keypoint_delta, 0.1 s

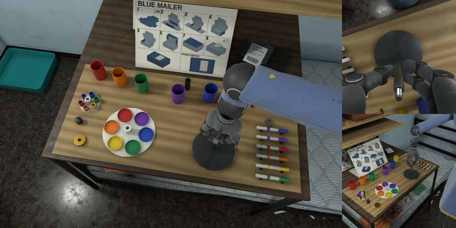R 157 882 343, -1 100 1, -87 -1 50, 17, tips 0 -21 177, 15 19 178, -15 18 178. Base. Camera 1797, -1 90 44, 100 1 0

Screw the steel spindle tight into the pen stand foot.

R497500502509499513491499485i500500500m500501501 B500500500
